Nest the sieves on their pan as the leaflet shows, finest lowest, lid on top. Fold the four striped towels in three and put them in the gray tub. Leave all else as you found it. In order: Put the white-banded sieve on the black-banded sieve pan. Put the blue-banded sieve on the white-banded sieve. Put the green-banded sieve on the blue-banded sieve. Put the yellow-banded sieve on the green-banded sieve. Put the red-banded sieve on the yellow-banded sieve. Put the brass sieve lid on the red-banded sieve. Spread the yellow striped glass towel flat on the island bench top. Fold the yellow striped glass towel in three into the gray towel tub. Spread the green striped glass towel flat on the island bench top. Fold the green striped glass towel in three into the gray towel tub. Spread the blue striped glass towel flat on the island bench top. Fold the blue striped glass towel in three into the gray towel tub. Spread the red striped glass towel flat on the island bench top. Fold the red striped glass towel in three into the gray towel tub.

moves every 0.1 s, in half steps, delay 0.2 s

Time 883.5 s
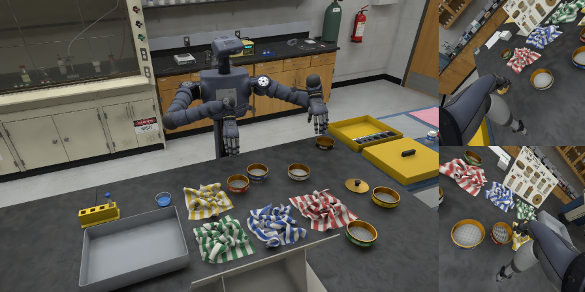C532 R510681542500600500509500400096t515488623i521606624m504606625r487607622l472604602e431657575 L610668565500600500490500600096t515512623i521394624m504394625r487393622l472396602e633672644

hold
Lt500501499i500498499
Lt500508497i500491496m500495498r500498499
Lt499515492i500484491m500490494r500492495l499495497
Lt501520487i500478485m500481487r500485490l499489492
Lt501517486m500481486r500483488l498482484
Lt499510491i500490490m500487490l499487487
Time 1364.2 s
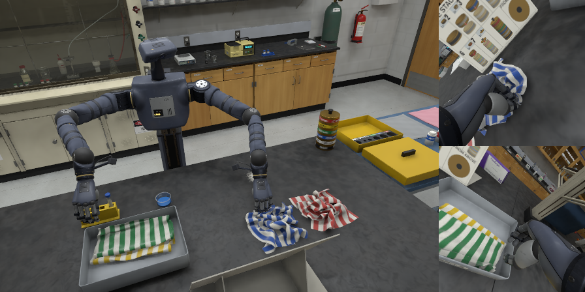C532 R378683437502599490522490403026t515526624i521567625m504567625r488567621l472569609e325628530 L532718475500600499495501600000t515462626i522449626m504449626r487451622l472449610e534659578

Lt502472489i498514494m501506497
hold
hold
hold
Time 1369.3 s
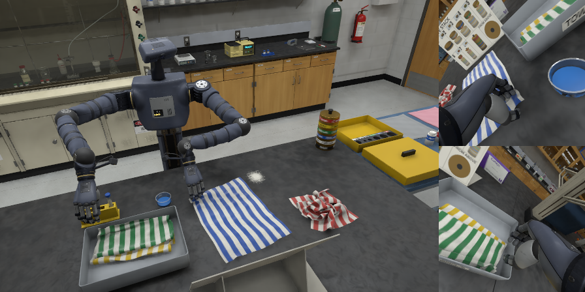C532 R380683438502599490522490403030t515525624i521569625m504569626r488570621l472572609e325628530 L458715500500600500469500595036t515478624i521428626m504428625r487427622l472425609e520666566

R575504538502494500500 L544456503
R579504540502492502500 L552472506
R581504542502490500500 L556484508
R581506540502490500500 L556488508
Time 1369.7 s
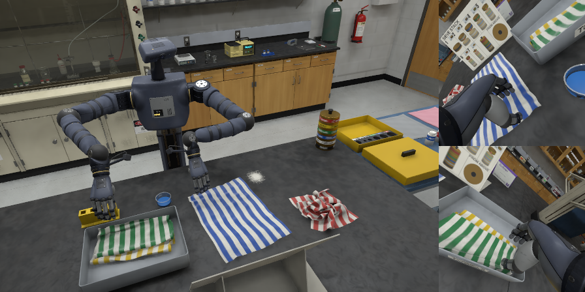C532 R394684445503600492525491404049t515515624i521579625m504579626r488580621l472582609e329627529 L466705500500600500468500595050t515486624i521421626m504421625r487420622l472418609e525660568

R581508540502490500500 L554490508
R579506540502490500500e543492489 L554492506
R579506540504490500500 L556492506
R581508540504490502500 L558492508e529484538
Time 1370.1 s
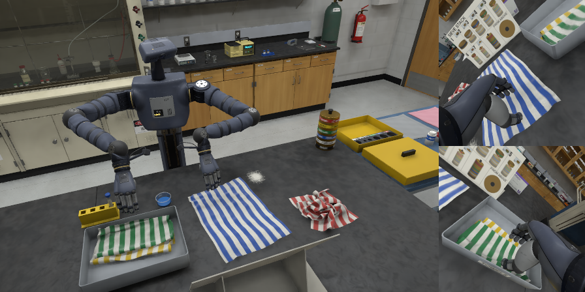C532 R412685454503600493533493406049t515514624i521579625m504579626r488580621l472582609e336626527 L478703502500600500468500595050t515486624i521421625m504421625r487420622l472418609e533657576

R579514540502490502500 L558496508e527482538
R579516540502490500500 L558498506
R577522538502492500500 L558500506
R576526536502492500500 L558504506500498500500
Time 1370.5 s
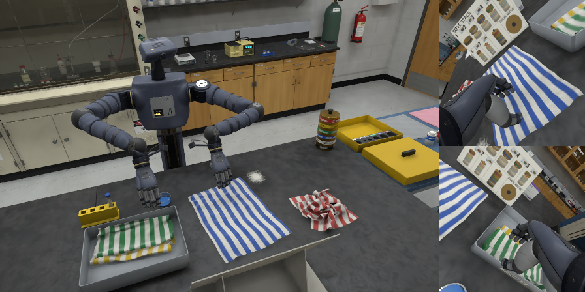C532 R427687461502600495539495408049t515514624i521579625m504579626r488580621l472582609e347625525 L489702503500600500469500595050t515486624i521421625m504421625r487420622l472418609e539654584

R576530536502490500500 L558506506
R576532536502490500500 L558506508
R576532536502492502500 L558506508
R576534536502492502500 L558506506500498500500
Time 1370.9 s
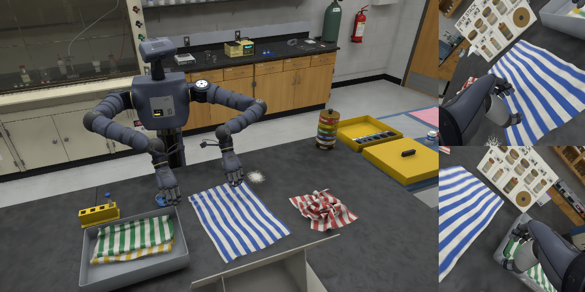C532 R447694470502600497546497411049t515514624i521579625m504579626r488580621l472582609e359629523 L504702504500600500468500595050t515486624i521421626m504421625r487420622l472418609e543653593

R572534535502492500500 L556506506
R566532533502492500500 L552508506
R548522524502494500500 L538506505
R531512514 L524502504
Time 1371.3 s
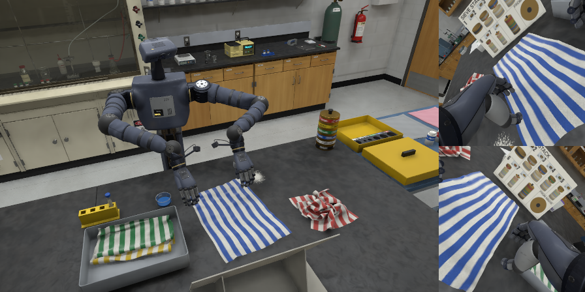C532 R463701478501600499552499414050t515514624i521579625m504579626r488580621l472582609e374634524 L516704506500600500467500594050t515486624i521421625m504421625r487420622l472418609e546652600

R514504507500498500500 L510500503500498500500
R502502502e500510500
hold
hold
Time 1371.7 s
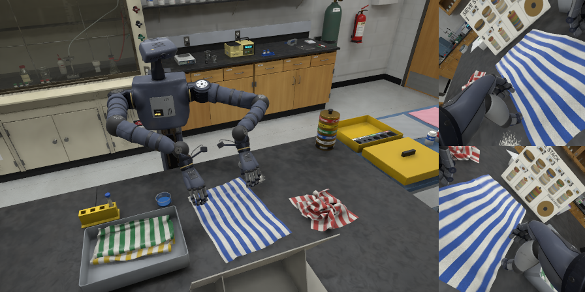C532 R469704481500600500554500416050t515514624i521579625m504579626r488580621l472582609e381636526 L521705506500600500466500594050t515486624i521421625m504421625r487420622l472418609e547651603

hold
hold
R502504498t500499500i500501500m500501500r500501500l500501500 L500504498t500501500i500499500m500499500r500499500l500499500
R502512496e504520500 L500510496e498502496
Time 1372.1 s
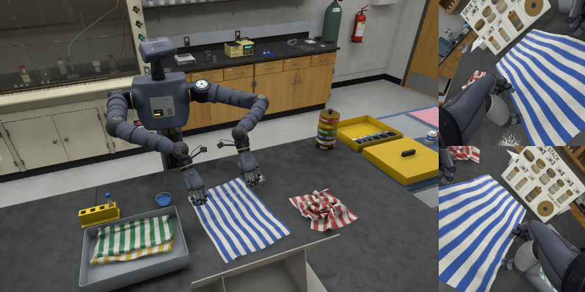C532 R469704481500600500554500416050t515514624i521579625m504579626r488580621l472582609e380638526 L521705506500600500466500594050t515486624i521421625m504421625r487420622l472418609e547651603

R507524492m500501500e506536502 L504522494500498500500e498502496
R509532489e510544505 L507530492e496506494
R511536489e514546507 L507534490498498500500e494512494
R509538489498498500500e513546509 L507536492498498500500e496510496
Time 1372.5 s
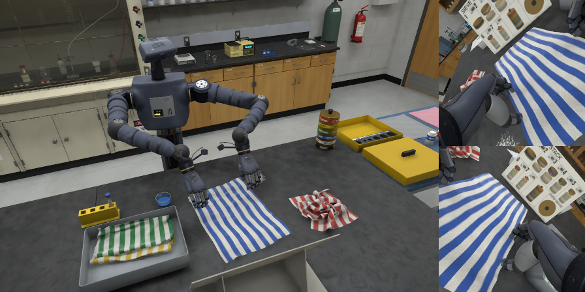C532 R470708480500600500554500416051t515514624i521580625m504580626r488581621l472583609e381642526 L522708505500600500466500594052t515487624i521420625m504420625r487419622l472417609e547651602

R507538492e511546511 L504538496
R502536496e511542509 L502536496
R502528498e505532508 L500528498
R500518500e504522504 L500516500
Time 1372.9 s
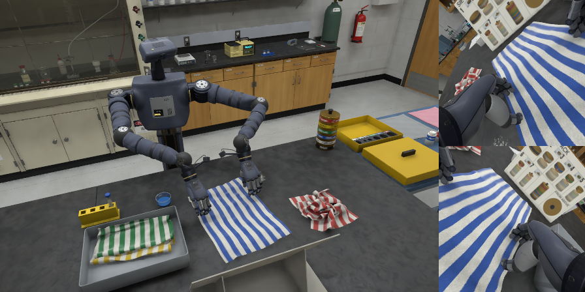C532 R472716477500600500555500416051t515514624i521580625m504580626r488581621l472583609e384652528 L523716504500600500465500594052t515487624i521420625m504420625r487419622l472417609e546654601

Re500510502
Rm500501500 L500504502
hold
Rt500499500 Lm501500501
